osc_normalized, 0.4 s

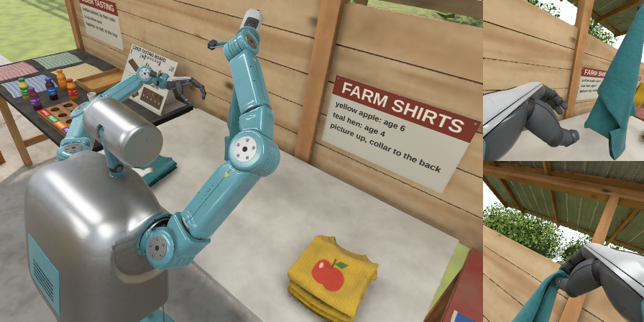R 635 -18 622, 68 50 -54, 56 12 82, 0, tips 15 43 122, 21 56 125, 5 55 124. L 621 235 311, 1 -84 -55, -95 16 -26, 45, tips 15 -17 124, 21 -77 125, 4 -77 125. Base. Camera -168 -683 906, 61 52 -60, 67 -74 4

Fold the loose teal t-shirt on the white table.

[-0.012, -0.005, -0.007, 0.000, 0.000, 0.069, 1.00, 0.000, 0.000, 0.000, 0.000, 0.000, 0.000, 0.000, 0.000, 0.000, -0.002, -0.009, -0.006, -0.017, 0.022, -0.014, 0.06, 0.000, 0.000, 0.000, 0.000, 0.000, 0.000, 0.000, 0.000, 0.000, 0.000, 0.000, 0.000]
